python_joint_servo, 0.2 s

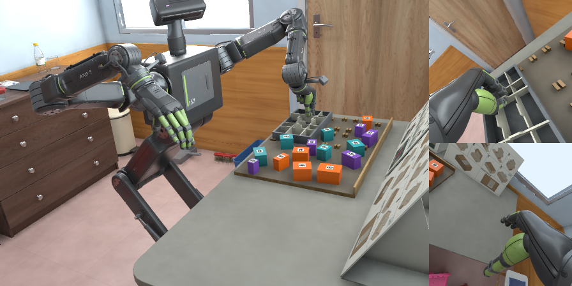R joints 34 106 -8 110 102 -75 18, 377 -442 251, 0 0 -100, 100 0 0, 96, tips 15 -12 123, 21 106 124, 4 106 125, -13 107 122, -28 104 102. L joints 120 37 -128 116 94 -103 165, 396 277 63, 0 7 -100, 11 -99 -7, 0, tips 15 -41 124, 23 -53 126, 5 -53 125, -10 -43 56, -22 -41 51. Torso joints 339. Camera 1075 -1122 658, -58 70 -41, 79 60 -10
right.servo_j([0.599, 1.855, -0.136, 1.925, 1.783, -1.305, 0.312])
right.gripper.move(0.096)
right.move_thumb(0.015, -0.012, 0.123)
right.move_index(0.021, 0.106, 0.124)
right.move_middle(0.004, 0.106, 0.125)
right.move_ring(-0.013, 0.107, 0.122)
right.move_little(-0.028, 0.104, 0.102)
left.servo_j([2.086, 0.645, -2.235, 2.024, 1.632, -1.802, 2.887])
left.gripper.move(0.000)
left.move_thumb(0.015, -0.041, 0.124)
left.move_index(0.023, -0.053, 0.126)
left.move_middle(0.005, -0.053, 0.125)
left.move_ring(-0.010, -0.043, 0.056)
left.move_little(-0.022, -0.041, 0.051)
torso.move(0.339)

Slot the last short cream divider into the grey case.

right.servo_j([0.595, 1.855, -0.132, 1.924, 1.783, -1.305, 0.313])
left.servo_j([2.058, 0.643, -2.246, 2.023, 1.613, -1.782, 2.901])
left.move_thumb(0.019, -0.064, 0.113)
left.move_index(0.021, -0.041, 0.121)
left.move_middle(0.005, -0.041, 0.119)
left.move_ring(-0.011, -0.042, 0.056)
left.move_little(-0.021, -0.041, 0.051)
